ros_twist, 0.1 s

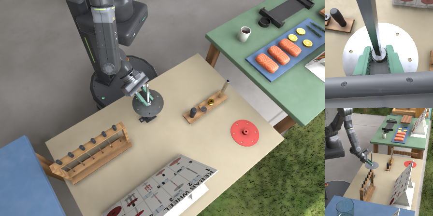R 389 -401 162, 69 -21 -70, -29 -96 0, 25. Base. Camera 587 -812 1000, -13 43 -89, 93 36 3

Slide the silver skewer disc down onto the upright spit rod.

twist: {linear: {x: -0.001, y: 0.003, z: -0.165}, angular: {x: 0.00, y: 0.00, z: 0.00}}
gripper: {position: 0.000}
cmd_vel: {linear: {x: 0.000, y: 0.000}, angular: {z: 0.00}}
